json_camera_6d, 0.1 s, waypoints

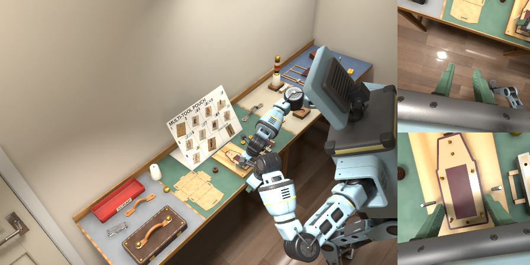R 245 154 1809, -17 50 85, 72 -53 45, 72. L 219 221 1402, -16 53 83, 67 -56 49, 33. Base. Camera 2213, -11 -72 -68
{"right": {"position": [0.245, 0.154, 1.809], "rotation": [-0.673, -0.690, 0.267, 0.720, -0.526, 0.453], "gripper": 0.072}, "left": {"position": [0.219, 0.221, 1.402], "rotation": [-0.728, -0.633, 0.264, 0.666, -0.560, 0.493], "gripper": 0.033}, "base": [0.000, 0.000, 0.000]}

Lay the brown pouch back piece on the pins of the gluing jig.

{"right": {"position": [0.245, 0.159, 1.814], "rotation": [-0.673, -0.687, 0.273, 0.720, -0.523, 0.457], "gripper": 0.065}, "left": {"position": [0.219, 0.221, 1.402], "rotation": [-0.728, -0.632, 0.265, 0.666, -0.561, 0.493], "gripper": 0.033}, "base": [0.000, 0.000, 0.000]}
